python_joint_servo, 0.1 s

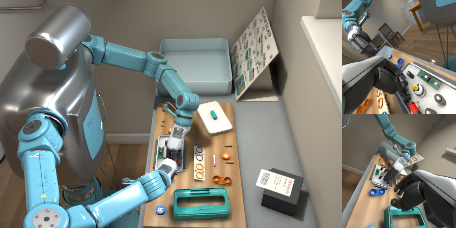R joints 110 74 -117 121 120 -31 -40, 420 -203 130, 0 25 -97, 42 88 23, 19, tips 15 30 124, 24 64 125, 6 64 126. L joints 72 16 -75 86 93 -66 -45, 431 -46 56, -7 -4 -100, 26 96 -5, 1, tips 14 -37 124, 25 -57 126, 6 -48 123. Torso joints 268. Base. Camera 513 -891 1067, -7 73 -68, 100 5 -5
right.servo_j([1.917, 1.292, -2.045, 2.104, 2.101, -0.548, -0.704])
right.gripper.move(0.019)
right.move_thumb(0.015, 0.030, 0.124)
right.move_index(0.024, 0.064, 0.125)
right.move_middle(0.006, 0.064, 0.126)
left.servo_j([1.255, 0.288, -1.311, 1.497, 1.623, -1.149, -0.779])
left.gripper.move(0.001)
left.move_thumb(0.014, -0.037, 0.124)
left.move_index(0.025, -0.057, 0.126)
left.move_middle(0.006, -0.048, 0.123)
torso.move(0.268)
base.move(0.000, 0.000, 0.000)

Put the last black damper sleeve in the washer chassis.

right.move_thumb(0.015, 0.030, 0.125)
right.move_index(0.023, 0.064, 0.125)
left.servo_j([1.253, 0.286, -1.313, 1.492, 1.621, -1.149, -0.782])
left.gripper.move(0.003)
left.move_thumb(0.014, -0.036, 0.124)
left.move_index(0.026, -0.057, 0.126)
left.move_middle(0.006, -0.050, 0.123)
